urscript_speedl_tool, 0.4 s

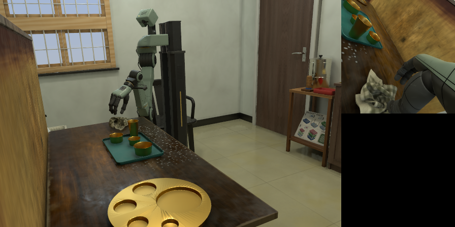R -338 376 1544, -30 95 -10, -45 -24 -86, 54, tips 20 20 149, 30 93 150, 8 93 149, -13 48 80. Base. Camera 1185, -1 25 97, 100 5 0

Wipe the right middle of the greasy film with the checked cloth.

speedl(in_tool([0.004, -0.007, 0.027, 0.00, 0.00, 0.00]), a=5)
rq_move(135)
set_thumb([0.000, 0.000, 0.000])
set_index([0.000, 0.000, 0.000])
set_middle([0.000, 0.000, 0.000])
set_ring([0.000, 0.000, 0.000])
set_base([0.000, 0.000, 0.000])
